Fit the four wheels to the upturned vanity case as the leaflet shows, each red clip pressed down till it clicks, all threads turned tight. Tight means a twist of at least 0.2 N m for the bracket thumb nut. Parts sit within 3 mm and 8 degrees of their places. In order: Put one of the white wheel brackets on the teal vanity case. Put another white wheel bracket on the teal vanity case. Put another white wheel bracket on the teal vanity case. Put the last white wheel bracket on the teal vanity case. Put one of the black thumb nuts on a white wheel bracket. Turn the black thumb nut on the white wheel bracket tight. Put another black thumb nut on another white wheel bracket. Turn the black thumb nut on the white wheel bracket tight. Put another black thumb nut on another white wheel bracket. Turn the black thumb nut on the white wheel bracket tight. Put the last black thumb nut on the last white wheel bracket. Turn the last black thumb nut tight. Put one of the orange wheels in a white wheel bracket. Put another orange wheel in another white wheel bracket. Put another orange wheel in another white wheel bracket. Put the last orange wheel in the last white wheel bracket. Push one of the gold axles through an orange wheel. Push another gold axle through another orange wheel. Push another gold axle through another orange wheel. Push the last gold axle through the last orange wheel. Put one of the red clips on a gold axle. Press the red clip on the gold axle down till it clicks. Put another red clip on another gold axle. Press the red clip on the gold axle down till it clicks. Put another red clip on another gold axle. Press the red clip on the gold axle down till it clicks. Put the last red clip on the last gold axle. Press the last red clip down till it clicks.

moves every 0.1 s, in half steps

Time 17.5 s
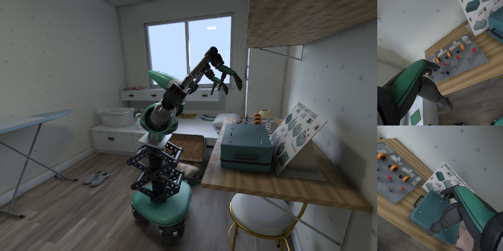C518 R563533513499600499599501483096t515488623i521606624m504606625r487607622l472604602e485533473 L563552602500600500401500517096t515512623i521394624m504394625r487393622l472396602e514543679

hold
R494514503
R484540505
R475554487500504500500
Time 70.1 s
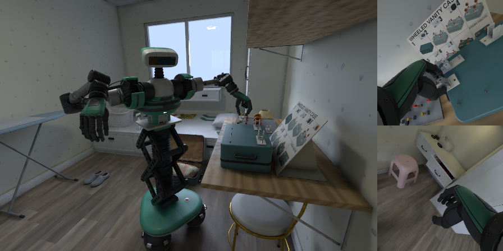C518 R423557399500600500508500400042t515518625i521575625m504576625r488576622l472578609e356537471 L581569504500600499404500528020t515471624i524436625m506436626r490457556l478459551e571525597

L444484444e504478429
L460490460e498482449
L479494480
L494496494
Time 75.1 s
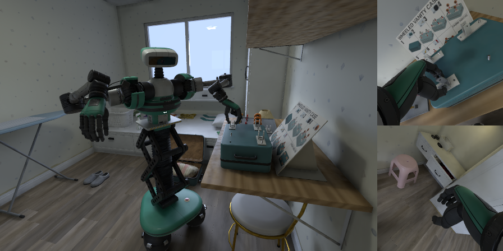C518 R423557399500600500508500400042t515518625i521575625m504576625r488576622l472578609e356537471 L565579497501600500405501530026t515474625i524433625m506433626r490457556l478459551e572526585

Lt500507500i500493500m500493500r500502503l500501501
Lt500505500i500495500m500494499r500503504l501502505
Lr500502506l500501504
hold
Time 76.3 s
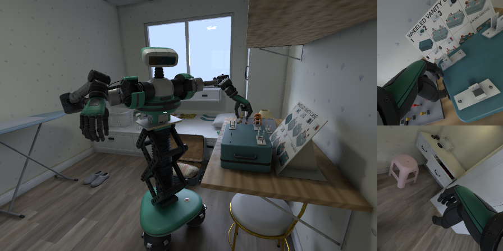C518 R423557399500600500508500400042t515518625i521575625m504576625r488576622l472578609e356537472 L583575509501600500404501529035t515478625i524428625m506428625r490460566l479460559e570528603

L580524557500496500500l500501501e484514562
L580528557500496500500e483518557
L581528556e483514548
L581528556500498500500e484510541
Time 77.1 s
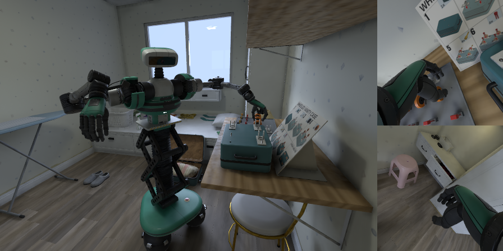C518 R423557399500600500508500400042t515518625i521575625m504576625r488576622l472578609e356537471 L620588536500600500403500524035t515478625i524428625m506428625r490460566l478461560e563533622

L579528555500498500500
L579530557500496500500
L577530556
L574530552
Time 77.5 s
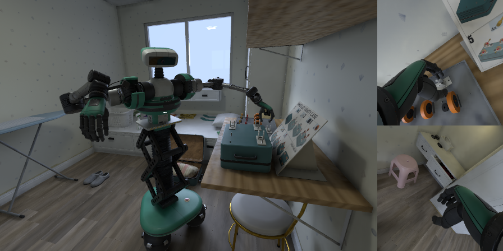C518 R423557399500600500508500400042t515518625i521575625m504576625r488576622l472578609e356537471 L637595548499600500402499522035t515478625i524428625m506428625r490460566l478461560e563534623

L565524544
L548518533500498500500
L530510521
hold
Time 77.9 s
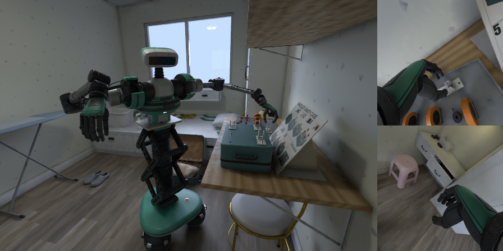C518 R423557399500600500508500400042t515518625i521575625m504576625r488576622l472578609e356537471 L647599554499600500402499521035t515478625i524428625m506428625r490460566l478461560e564535621

hold
hold
hold
hold
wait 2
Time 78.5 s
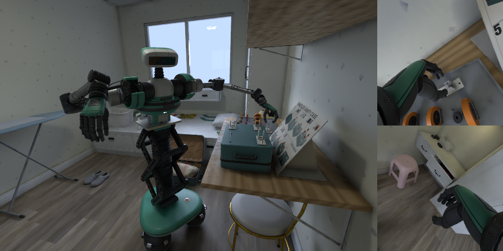C518 R423557399500600500508500400042t515518625i521575625m504576625r488576622l472578609e356537471 L646598554499600500402499521035t515478625i524428625m506428625r490460566l478461560e564535621

L498512499
L497526501499502497500
L497538501
L500544500
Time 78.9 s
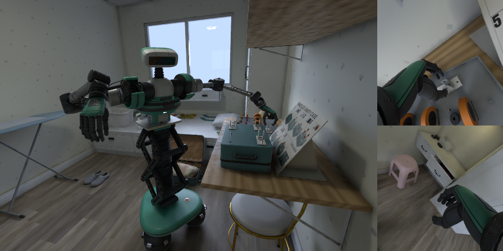C518 R423557399500600500508500400042t515518625i521575625m504576625r488576622l472578609e356537471 L646605554500600500402500522035t515478625i524428625m506428625r490460566l478461560e564535621

L501538498
L500526500
L500512500
L499504502
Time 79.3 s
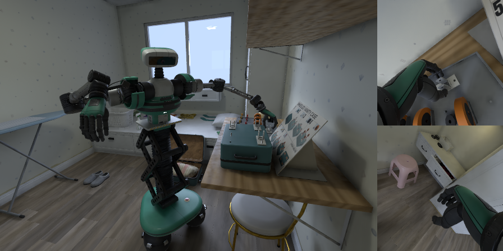C518 R423557399500600500508500400042t515518625i521575625m504576625r488576622l472578609e356537471 L646610554500600500403501522035t515478625i524428625m506428625r490460566l478461560e565536619

hold
Lt500496500i500503500m500503500
Lt500494500i500505500m500505500
Li500505500m500505500
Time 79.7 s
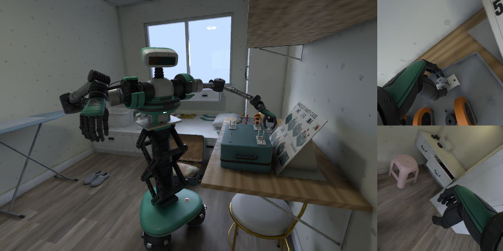C518 R423557399500600500508500400042t515518625i521575625m504576625r488576622l472578609e356537471 L646610554500600500403501522027t515474625i524432625m506432625r490460566l478461560e564536619

Lt500495500i500505500m500505500
Lt500495500i500505500m500505500
Lt500500499i500503500m500501500
Lt501489497i499505499m500505498r500500499l500500499
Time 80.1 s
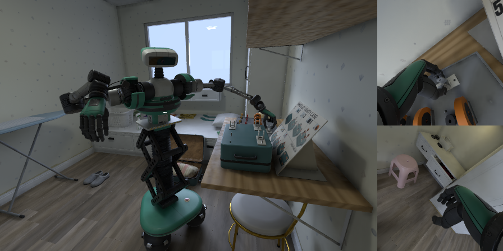C518 R423557399500600500508500400042t515518625i521575625m504576625r488576622l472578609e356537471 L646610554501600500403501522024t515473625i524435626m507435626r490460566l478461560e564536619

Lt502478493i498509497m499509496r500500497l501500497
Lt503470489i498513495m499513494
Lt503472489r500500497l501499497
Li498514495m499514494r500500497l501499497
Lr500500497
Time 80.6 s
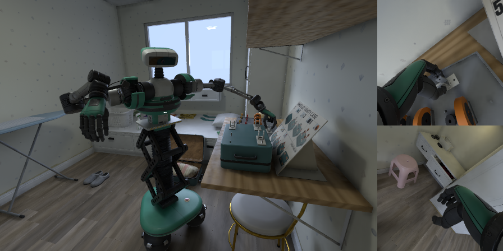C518 R423557399500600500508500400042t515518625i521575625m504576625r488576622l472578609e356537471 L646610554500600500402501522020t515470624i523435625m506435625r490460562l479460555e564536619

Lt503473490r500500497l500500498
L500496500
L500476500m500514494r500499497l500500498
L498452499
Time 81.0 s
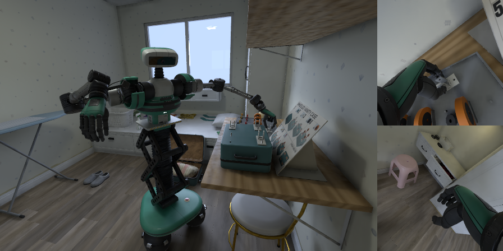C518 R423557399500600500508500400042t515518625i521575625m504576625r488576622l472578609e356537471 L646608554500600500402500522020t515470624i523435625m506435625r490460559l479460553e564536620

L494430494
L491416488r500499498l500499499
L479408475
L466408461
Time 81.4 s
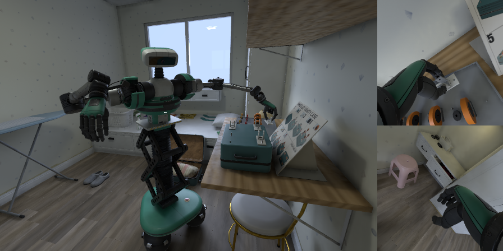C518 R423557399500600500508500400042t515518625i521575625m504576625r488576622l472578609e356537471 L645593552501600499402501522020t515470624i523435625m506435625r490459557l479460552e563534622

L455416448502502501500t502473489r499498499l500499499e507484492
L449426438e511482483
L443436430e513482475
L438448425499502502500
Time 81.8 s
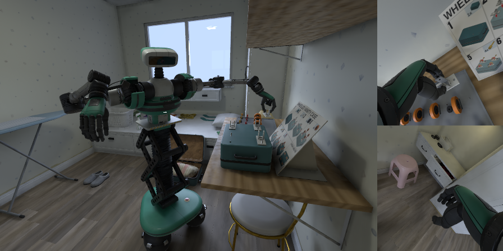C518 R423557399500600500508500400042t515518625i521575625m504576625r488576622l472578609e356537471 L635576541501600500403501523020t515470624i523435625m506435625r490457556l478458551e565531619

L436456422
L434462421
L433468418500502500500
L431474417
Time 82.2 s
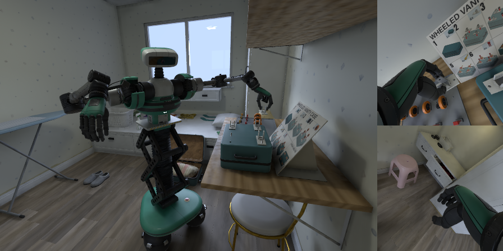C518 R423557399500600500508500400042t515518625i521575625m504576625r488576622l472578609e356537471 L619566521501600499403501524020t515470624i523435625m506435625r490457556l478458551e568528610

L431480417e516478438
L431482417501502503500e513476434
L430484416e507478429
L430488416499502502500e504482425
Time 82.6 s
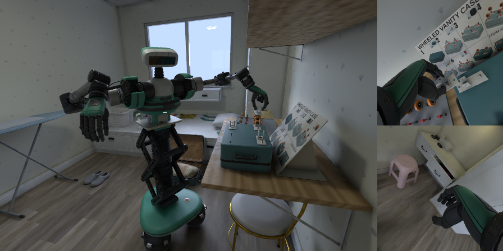C518 R423557399500600500508500400042t515518625i521575625m504576625r488576622l472578609e356537472 L604562503500600500403500525020t515470624i523435625m506435625r490457556l478458551e571523595

L430490416e500484425
L430494416e497486418
L430496416500502500500e490486415
L430498416t502473490e484486416
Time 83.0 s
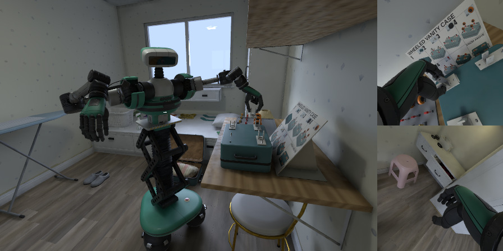C518 R423557399500600500508500400042t515518625i521575625m504576625r488576622l472578609e356537472 L588560484500600500403500526020t515470624i523435625m506435625r490457556l478458551e570520577

L430502416499502502500e480490412
L430502416e473494412
L430506416e466500411
L430510416e459500412
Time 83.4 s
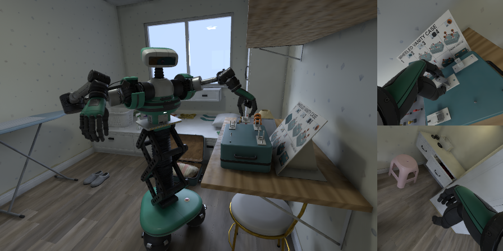C518 R423557399500600500508500400042t515518625i521575625m504576625r488576622l472578609e356537471 L575561468499600500404499527020t514470624i523435625m506435625r490457556l478458551e564518558

L430514419500502500500e453500415
L436518424
L452522442
L468524462
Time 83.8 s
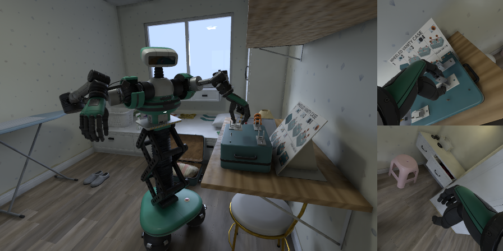C518 R423557399500600500508500400042t515518625i521575625m504576625r488576622l472578609e356537472 L560564451499600500404499528020t514470624i523435625m506435625r490457556l478458551e554520542

L485514482
hold
hold
hold
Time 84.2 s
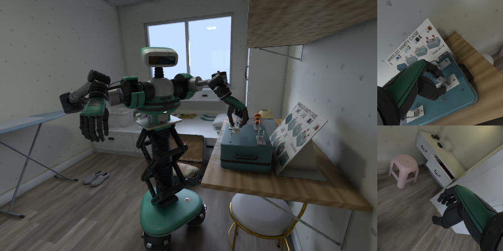C518 R423557399500600500508500400042t515518625i521575625m504576625r488576622l472578609e356537472 L558567447499600500404500528020t514470624i523435625m506435625r490457556l478458551e553521539

hold
hold
L500500500
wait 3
L497500501
L495502502
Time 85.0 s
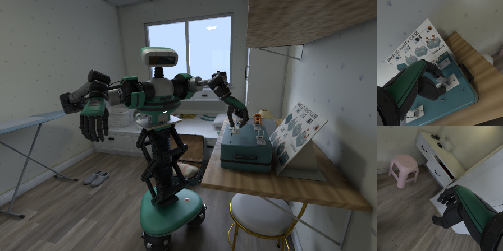C518 R423557399500600500508500400042t515518625i521575625m504576625r488576622l472578609e356537472 L558567447499600500404500528020t514470624i523435625m506435625r490457556l478458551e553521539

L492504502499500497500
L489506503
L489506503501502498500
L491506504501502498500
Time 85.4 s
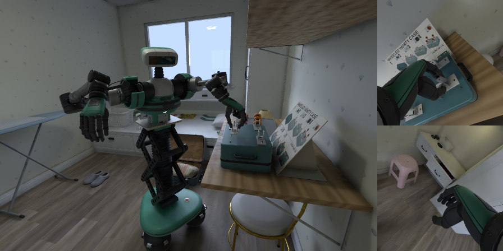C518 R423557399500600500508500400042t515518625i521575625m504576625r488576622l472578609e356537472 L555568448501600499404501528020t514470624i523435625m506435625r490457556l478458551e553521539

L491504504501500498500
L491504504501500498500
L489506503499500497500
L489506503499500497500
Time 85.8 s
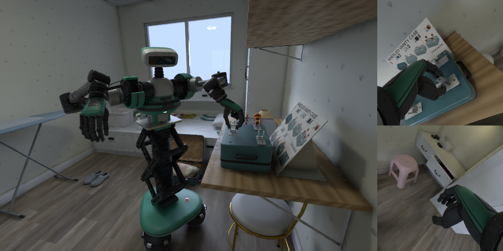C518 R423557399500600500508500400042t515518625i521575625m504576625r488576622l472578609e356537472 L554569448502600500404502529020t514470624i523435625m506435625r490457556l478458551e553521539

L492506502501500498500
L495506502
L495508502
L495510502
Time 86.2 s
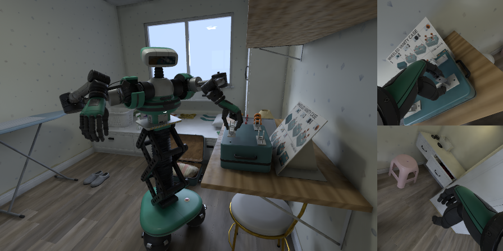C518 R423557399500600500508500400042t515518625i521575625m504576625r488576622l472578609e356537472 L552571449503600500404503528020t514470624i523435625m506435625r490457556l478458551e553522539

L495510502
L497510501
L499510502
L500510500
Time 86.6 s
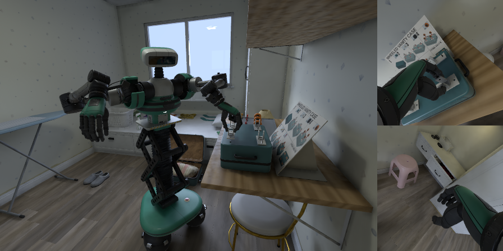C518 R423557399500600500508500400042t515518625i521575625m504576625r488576622l472578609e356537472 L551573449503600500404503529020t514470624i523435625m506435625r490457556l478458551e553523539

L500510500
L500512500
L502510501
L502510501e500498500
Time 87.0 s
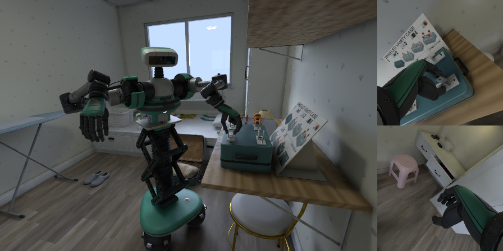C518 R423557399500600500508500400042t515518625i521575625m504576625r488576622l472578609e356537472 L551576449503600500404503529020t514470624i523435625m506435625r490457556l478458551e553525539

L500510500
L500510500
L500510500
L499508502
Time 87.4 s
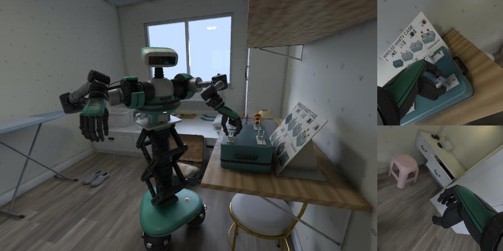C518 R423557399500600500508500400042t515518625i521575625m504576625r488576622l472578609e356537472 L551579449503600500404503529020t514470624i523435625m506435625r490457556l478458551e553525539

L499504502t502474491
hold
hold
L500500500
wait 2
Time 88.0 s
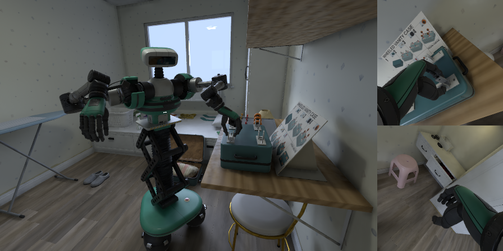C518 R423557399500600500508500400042t515518625i521575625m504576625r488576622l472578609e356537472 L551579449503600500404503529020t514471624i523436625m506435625r490457556l478458551e553525539

hold
Lt501479493i499510497m500511495
Lt500493498i500504499m500504498
Lt500501500i500499500m500499500
Lt500501500i500499500
Lt500501500i500498500m500498500
Lt500502500i500498500m500498500
Lt500506500i500494500m500494500r500501501l500501501
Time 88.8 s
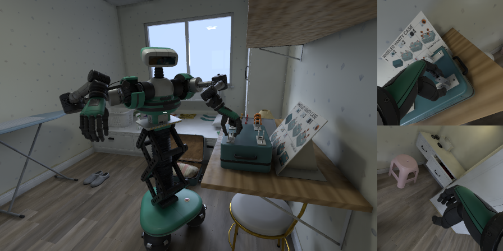C518 R423557399500600500508500400042t515518625i521575625m504576625r488576622l472578609e356537472 L551579449503600500404503529027t514474624i523432625m506432625r490457556l478458551e553525539

Lt501506500r500501502
Lt501504500i500497500r500502506l500501504
Lr500501504
L500496500r500501507l501501506
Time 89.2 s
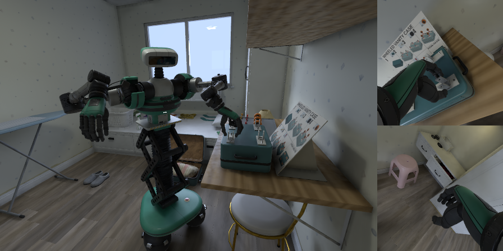C518 R423557399500600500508500400042t515518625i521575625m504576625r488576622l472578609e356537472 L551579449503600500404503529036t514479624i523428625m506428625r490459561l478460555e553525539

L500482500l501500503
L500464500r500501503l500500503
L501450503r500500502l500500502
L501442503r500500501
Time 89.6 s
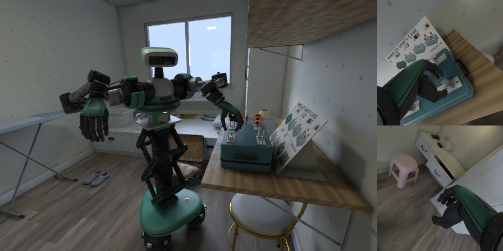C518 R423557399500600500508500400042t515518625i521575625m504576625r488576622l472578609e356537472 L551572449503600500404503528036t514479624i523428625m506427625r490460565l478460558e553522539

L499436502
L500434500l501501501
L500446500e493470501
L500464500
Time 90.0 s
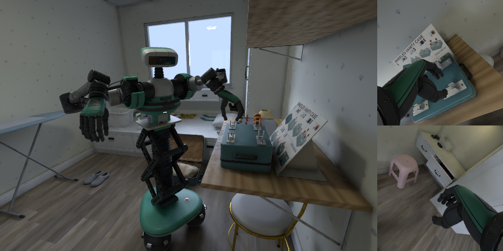C518 R423557399500600500508500400042t515518625i521575625m504576625r488576622l472578609e356537472 L551558449503600500404503528036t514479624i523428625m506427625r490460566l479461560e552517539

L500480500
hold
hold
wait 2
B500500501
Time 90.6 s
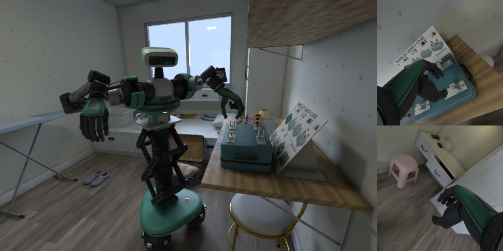C518 R423557399500600500508500400042t515518625i521575625m504576625r488576622l472578609e356537472 L551557449503600500404503528036t514479624i523428625m506427625r490460566l479461560e551515539

B500500508
B500500520
B501501535
B501501549
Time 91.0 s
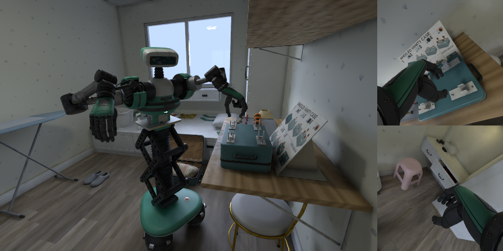C518 R436557398500600500516500401042t515518625i521575625m504576625r488576622l472578609e361537466 L559557457504600500402503521036t514479624i523428625m506427625r490460566l479461560e552515545

B501501559
B501501567
B501501571
B501501573
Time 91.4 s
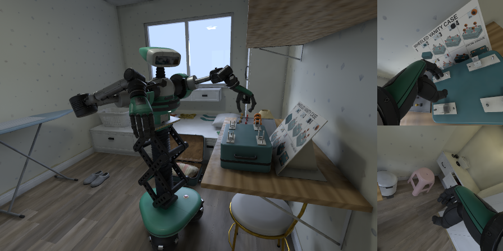C518 R470557398500600500536500407042t515518625i521575625m504576625r488576622l472578609e382537450 L579557481503600501400503500036t514479624i523428625m506427625r490460566l479461560e554515565

B501501571
B501501566
B501501557
B500501546
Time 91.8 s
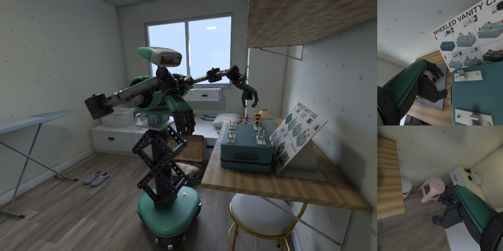C518 R500557404500600500553500415042t515518625i521575625m504576625r488576622l472578609e405537439 L592557507503600501402503482036t514479624i523428625m506427625r490460566l479461560e551515585

B500501533
B500501519
hold
hold
